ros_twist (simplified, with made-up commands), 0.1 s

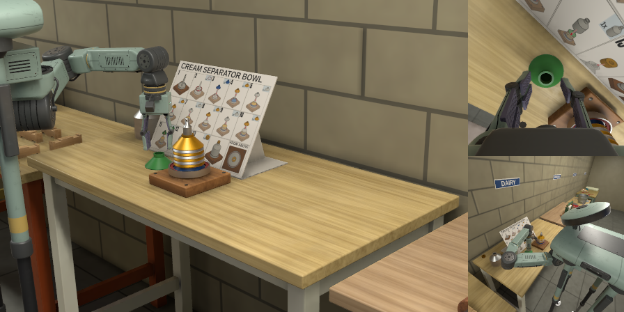R 573 -54 70, 0 0 -100, 71 -71 0, 54. Base. Camera -437 -1724 645, 58 75 -31, 79 -62 -3

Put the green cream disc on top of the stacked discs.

twist: {linear: {x: -0.002, y: -0.007, z: -0.052}, angular: {x: 0.00, y: 0.00, z: 0.00}}
gripper: {position: 0.043}
cmd_vel: {linear: {x: 0.000, y: 0.000}, angular: {z: 0.00}}
